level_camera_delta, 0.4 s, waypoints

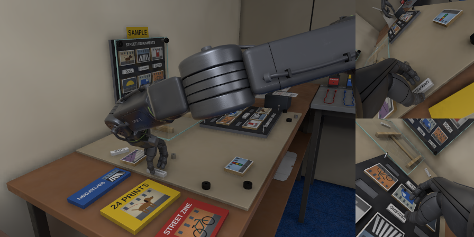R 291 292 1082, 0 100 0, -88 0 47, 24, tips 13 21 104, 20 57 105, 6 58 105, -8 34 55, -18 33 50. L -67 365 646, 0 100 0, -53 0 -85, 25, tips 13 -20 105, 20 -58 106, 5 -58 105, -8 -34 55, -18 -33 50. Base. Camera 394, -1 32 95, 100 2 0

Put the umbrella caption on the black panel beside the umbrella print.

R500500500500500500499t500500500i500499500r500500499l500500500 L500506499500500501496t500497500i500504500m500502500r500500500l500500499 B500500500
